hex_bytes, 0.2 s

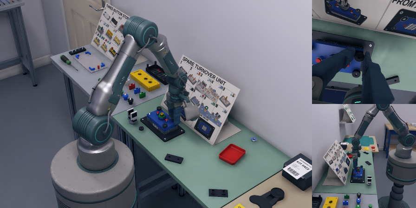R 70 1291 1653, 0 100 -1, 49 -1 -87, 25. Base. Camera 2218, -1 58 81, 100 2 0

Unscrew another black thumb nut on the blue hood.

7D48087F18037FEAC2931800800800
